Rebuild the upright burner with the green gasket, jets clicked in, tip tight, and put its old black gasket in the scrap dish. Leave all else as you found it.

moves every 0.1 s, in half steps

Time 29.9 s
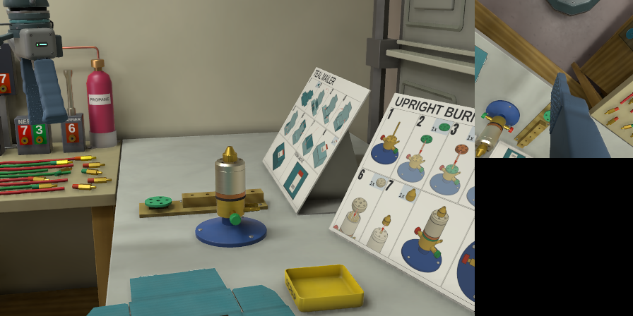C515 R414550490500600500445500584090e356419455

R498498498
B505500500
B517500500
B532500500
B545500499
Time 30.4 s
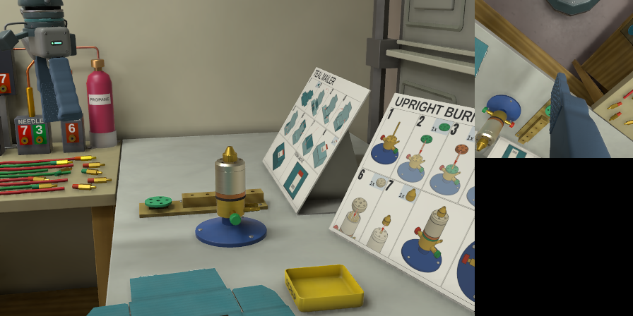C515 R422550495500600500445500584090e362419458

B553500499
R500498500 B554500500
B548500500
B536500500
B521500500
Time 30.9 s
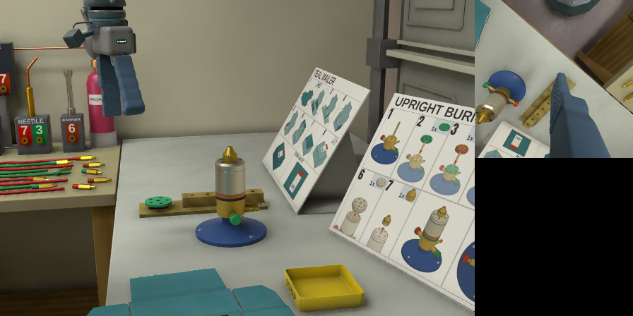C515 R442550508499600499446500584090e383419472

hold
hold
hold
hold
hold
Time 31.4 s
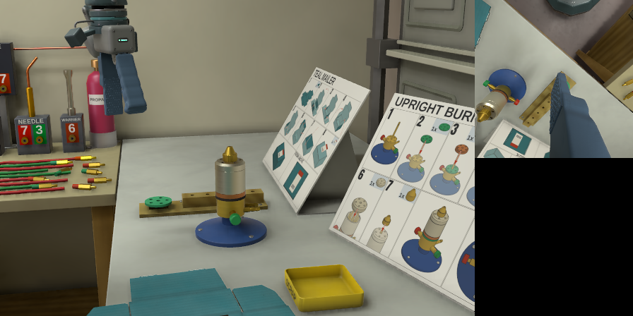C515 R443550508500600500446500584090e384419473

hold
hold
R514494499500514500470
R532490497500528500500
R542488497500536500500
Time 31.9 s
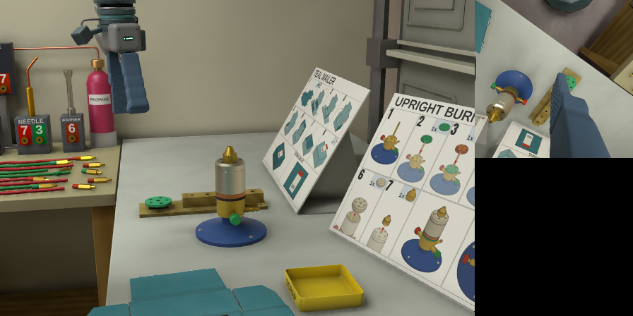C515 R447549508499600500457500590076e386420473

R540486498500536500500
R540486498500536500500
R540488498500538498500
R542488497500538498500
R542486497500536500500
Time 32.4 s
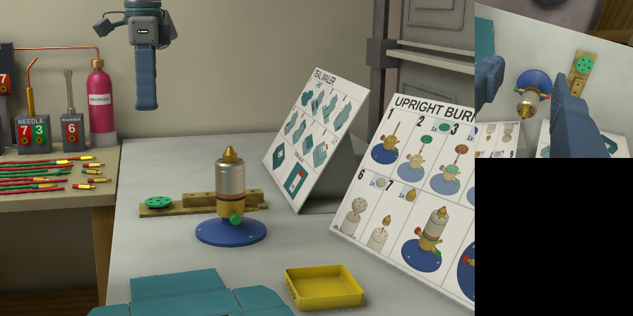C515 R459546507499600500490500600060e392423473

R543486499502536500500
R541486500500538498500
R540486498500538498500
R540488498500536500500
R542488497500536500500
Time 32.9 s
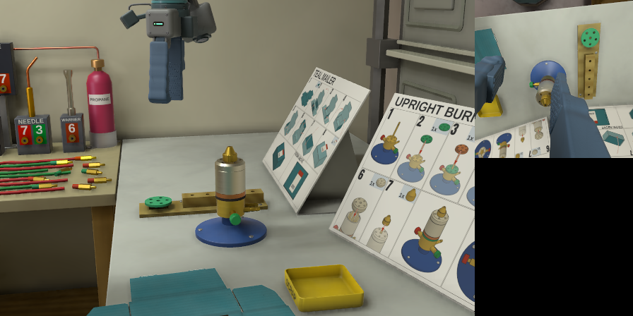C515 R470543507499600500524500597060e398426474

R542488497500536498500
R543486499500536498500
R541486500500536498500
R541486500502536498500
R540486498502536500500
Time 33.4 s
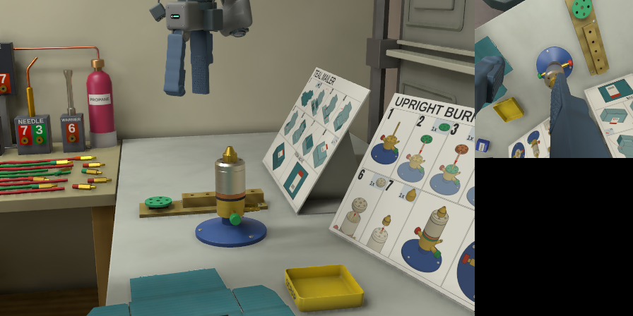C515 R482540507500600500555500583060e404430474

R534488497500532500500
R528490498500526498500
R515494501500514498500
hold
hold
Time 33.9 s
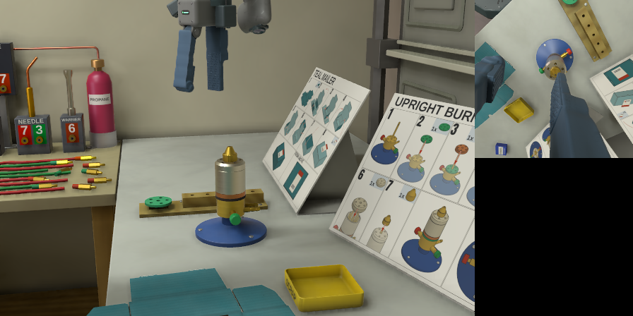C515 R487539507500600500567500574060e408432475

hold
R498496500500500500500
R498498498500502500490
R503504497500516500500
R509510496500530500500
R516512497500536500500
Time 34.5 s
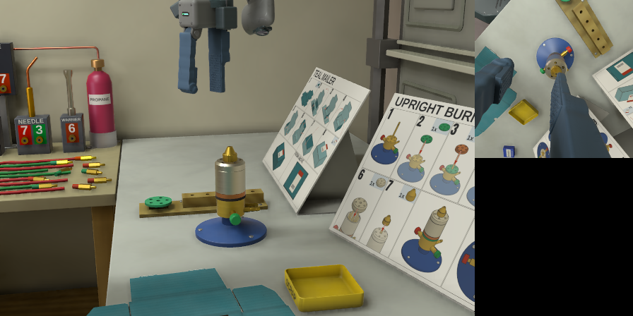C515 R488540506500600500575500566050e409433475

R516512497500536500500
R516512497500536500500
R513512495500538500500
R513512495500538498500
R515510495500538498500
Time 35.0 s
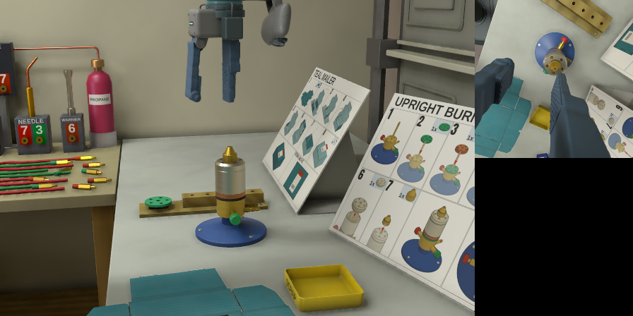C515 R493544505500600500593500537050e413437475

R514512497500536500500
R514514497500536500500
R514512497500536500500
R513512495500536500500
R513512495500534498500
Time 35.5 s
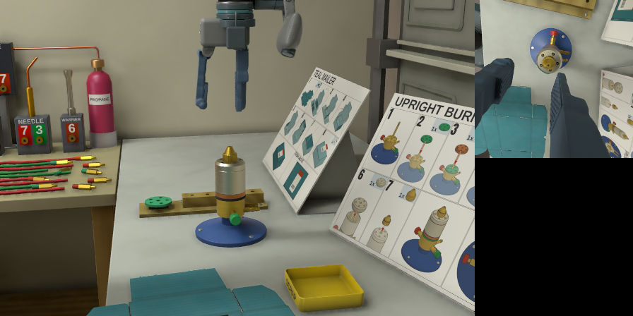C515 R497548504499600500600501504050e417441476

R512508498500530498500
R506502499500518500500
hold
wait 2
R496498501
hold
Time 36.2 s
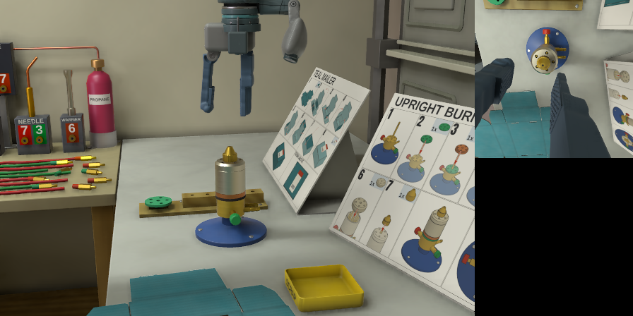C515 R499550504499600500599501489050e419442476

R494496501
hold
hold
hold
R496504499500514498488
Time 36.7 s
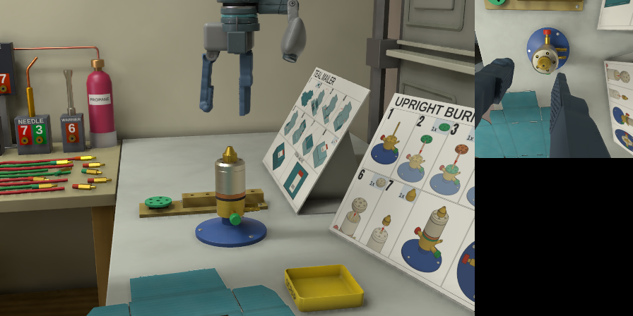C515 R499550504500600500599500489050e419442476

R493512497497528497500
R493514495497534497500
R493514495499534496500
R493514495500536498500
R493514497497536497500
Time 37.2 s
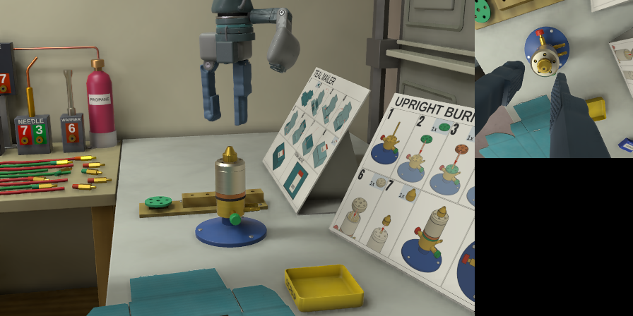C515 R498554503502600498591497458038e418442476

R493516497497534497500
R493516497497534497500
R495514495498534498500
R495514495500534498500
R493514495499536496500
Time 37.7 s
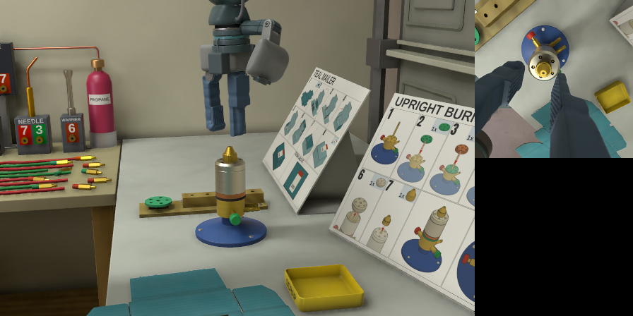C515 R497559502503600495573494432038e419443477

R493514495497534497500
R493512497497532497500
R495510497500528498500
R496506499500516498500
hold
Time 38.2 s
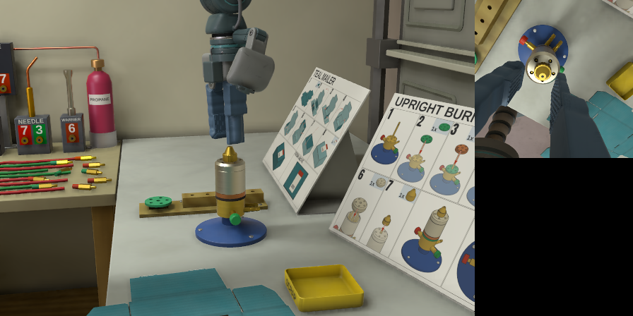C515 R496562501504600493555492417038e419444478

hold
R498496498
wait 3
R498496498
hold
hold
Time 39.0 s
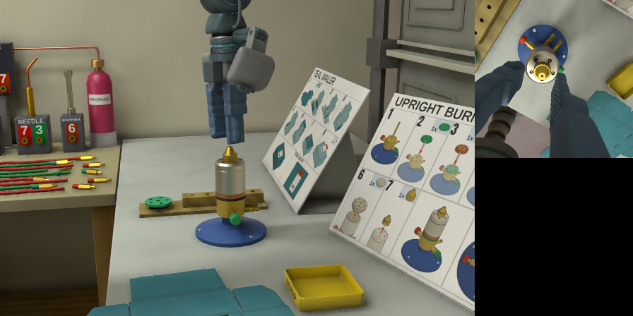C515 R496562501504600493556492417038e419444478

hold
R498516500
R500534498
R500538498
R498528500
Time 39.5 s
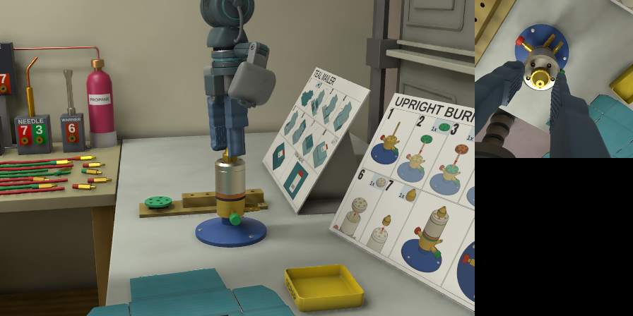C515 R497568501504600493556492417038e422446478

R494518501
R495514503
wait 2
R498498500
R497496503500500500462
R497494503
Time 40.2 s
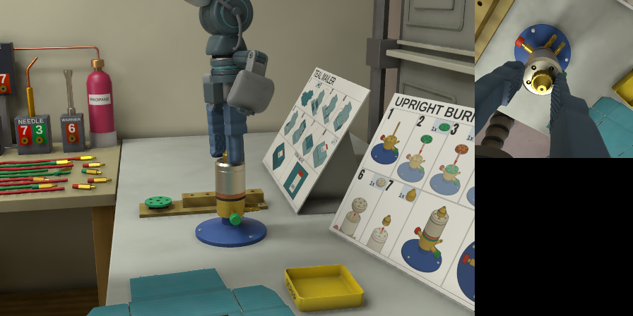C515 R496571501504600493556492417038e423448479

hold
hold
R500496498500492500500
R502496502502456500500
R505496505502416500500
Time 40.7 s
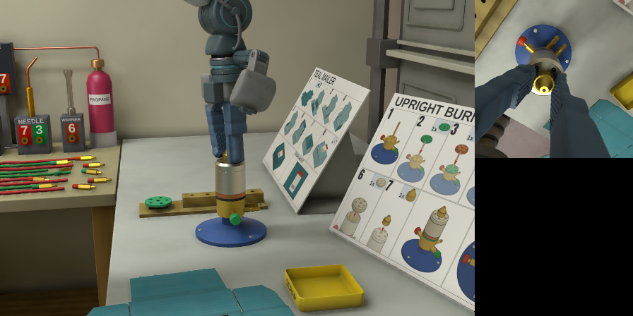C515 R496571502505600493565491425025e422447479

R506496509500396502500
R504496511500390502500
R502496512500390500500
R501496512500392500500
R497496513500392500500
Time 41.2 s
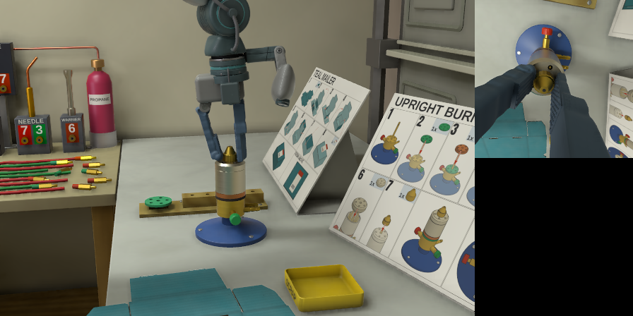C515 R497571505508600500599492511025e422447478

R494496511500392500500
R492496512500392502500
R490494510500392502500
R488494509500392500500
R485494505500392500500
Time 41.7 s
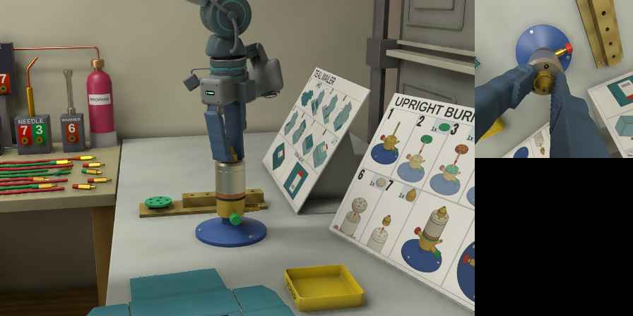C515 R496571507504600507545492589025e423447478

R484494503500392500500
R484494501500392500500
R483494497500392500500
R485494495498392500500
R484494493498392500500
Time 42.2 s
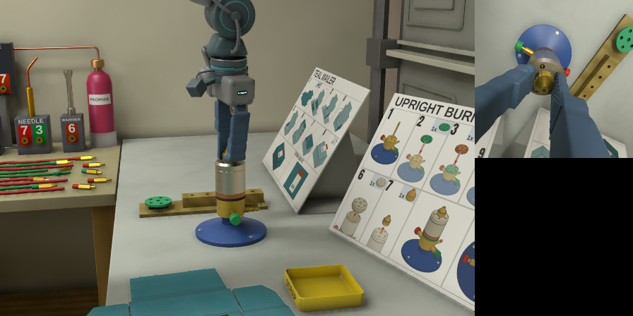C515 R493571507496600507450492586025e423448478

R486494491500392500500
R487494488500392500500
R489494488500392500500
R493494485498392500500
R495494485498392498500
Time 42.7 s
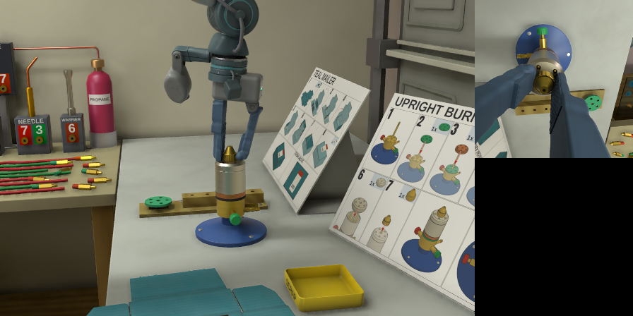C515 R491571505492600501401492505025e424449478

R497494486500392498500
R501494485500392500500
R503494487500392498500
R506494489500392498500
R508494490500392498500
